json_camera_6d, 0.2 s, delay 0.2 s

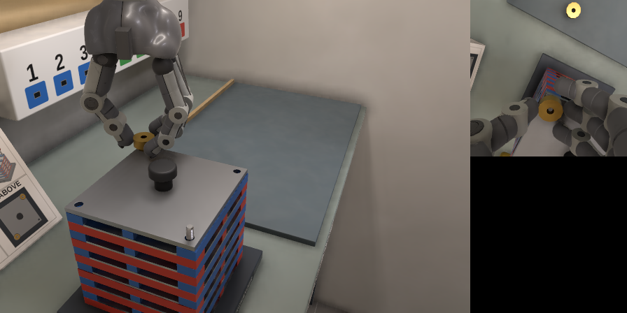R -127 -34 557, -4 86 51, 100 2 5, 28, tips 0 -23 176, 30 14 176, 0 28 179, -30 17 176. Base. Camera 462, 4 -86 -51
{"arm": {"position": [-0.127, -0.034, 0.557], "rotation": [-0.037, -0.513, 0.857, 0.998, 0.017, 0.053], "gripper": 0.028, "thumb": [0.000, -0.023, 0.176], "index": [0.030, 0.014, 0.176], "middle": [0.000, 0.028, 0.179], "ring": [-0.030, 0.017, 0.176]}, "base": [0.000, 0.000, 0.000]}

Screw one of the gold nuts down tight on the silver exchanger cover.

{"arm": {"position": [-0.126, -0.032, 0.555], "rotation": [-0.760, -0.360, 0.542, 0.649, -0.365, 0.668], "gripper": 0.042, "thumb": [0.000, -0.034, 0.175], "index": [0.030, 0.029, 0.178], "middle": [0.000, 0.030, 0.178], "ring": [-0.030, 0.029, 0.178]}, "base": [0.000, 0.000, 0.000]}
